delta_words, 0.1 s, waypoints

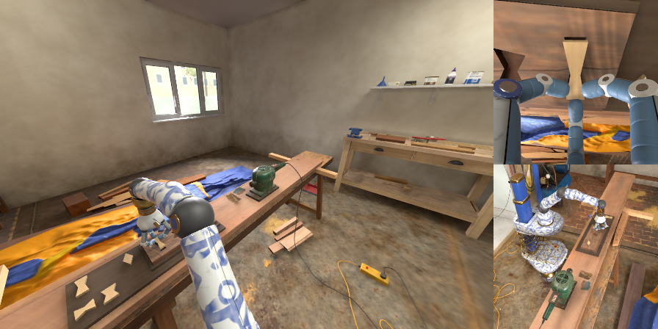R -378 558 507, -1 100 0, -93 -1 -37, 16, tips 0 -17 133, 14 8 133, -13 8 132. Base. Head -49 23. Camera 685, 0 39 92, 100 0 0

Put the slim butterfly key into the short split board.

R right 1 down 2 tipaway 1 close 15t500502499i496497498m502499499 B500499500
